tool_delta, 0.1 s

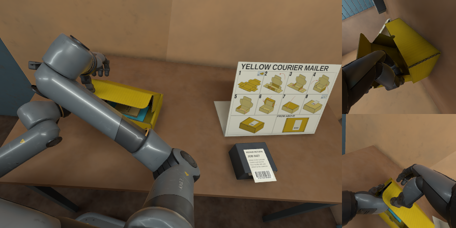R -200 447 449, 0 100 8, -1 -8 100, 51, tips 17 13 124, 27 80 124, 6 80 124, -16 81 121. L -217 548 486, 7 30 95, -100 -1 8, 3, tips 16 -32 123, 23 -46 123, 6 -56 123, -14 -67 120. Base. Camera 654, 9 80 60, 99 -11 0

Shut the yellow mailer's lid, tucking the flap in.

R499500501501501500501t500500500i500500500m500500500r500500500 L501501501501500500497t503492498i499507497m500501500r500499500 B500500500
